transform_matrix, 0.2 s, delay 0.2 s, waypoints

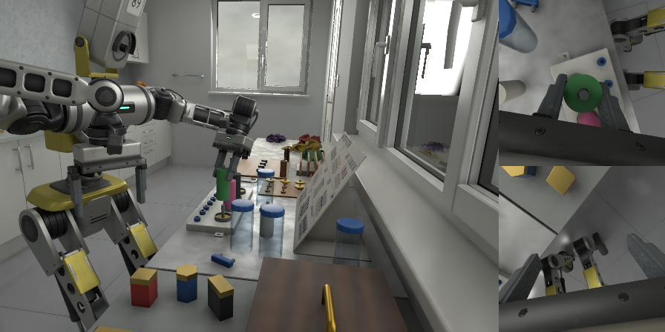R 361 -239 181, 0 0 -100, -30 -95 0, 110. L 380 127 158, -7 -42 -91, -98 18 0, 39. Base. Camera 895 -660 420, -46 85 -24, 87 49 3
right matrix: 0.955 -0.298 -0.002 0.361 -0.298 -0.955 0.003 -0.239 -0.003 -0.002 -1.000 0.181; gripper: 0.110
left matrix: -0.162 -0.984 -0.073 0.380 -0.891 0.177 -0.418 0.127 0.425 -0.003 -0.905 0.158; gripper: 0.039
base: 0.000 0.000 0.000

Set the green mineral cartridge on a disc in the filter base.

right matrix: 0.955 -0.298 -0.002 0.361 -0.298 -0.955 0.002 -0.239 -0.003 -0.002 -1.000 0.180
left matrix: -0.162 -0.984 -0.073 0.379 -0.892 0.178 -0.416 0.129 0.423 -0.002 -0.906 0.152; gripper: 0.028
